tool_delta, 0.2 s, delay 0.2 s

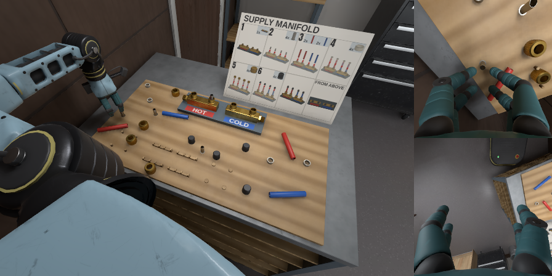R 505 202 -10, 0 100 0, -72 0 69, 112, tips 19 -66 131, 19 66 131, -19 66 131, -19 -66 131. L -327 499 510, 1 100 0, 62 -1 -78, 21, tips 19 18 131, 19 -18 131, -19 -18 131, -19 18 131. Base. Head 44 53. Camera 562, 0 80 60, 100 0 0

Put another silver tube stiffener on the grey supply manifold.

R500500500t500500500i500500500m500500500r500500500 L499499505500500500501t500500500i500500500m500500500r500500500 B500500500
